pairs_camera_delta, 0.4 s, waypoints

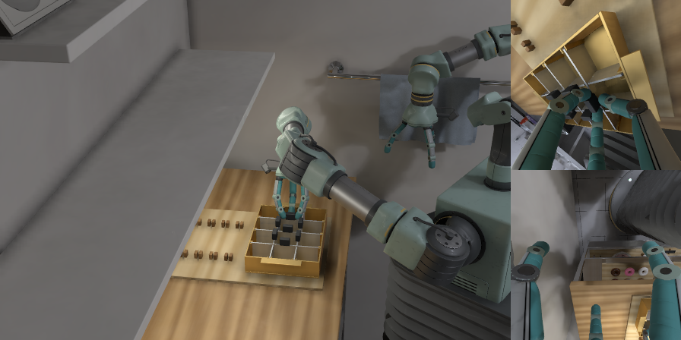R 460 -55 1912, 3 88 48, -67 37 -64, 142, tips 0 -82 147, 71 41 147, -71 41 147. L 96 113 1807, -3 100 1, 13 -1 99, 19, tips 0 13 147, 19 -6 151, -18 -7 152. Base. Camera 1911, -3 -87 -48

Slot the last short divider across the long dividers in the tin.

R: position x=+0 y=+0 z=+0 rotation rx=+0.1 ry=+0.0 rz=+0.0 | L: position x=+0 y=+1 z=-1 rotation rx=-0.3 ry=+0.5 rz=+0.1 grip=+16 thumb thumb_x=+0 thumb_y=+0 thumb_z=+0 index index_x=+9 index_y=-8 index_z=-2 middle middle_x=-10 middle_y=-8 middle_z=-2 | base forward=+0 left=+0 turn_left=+0.0
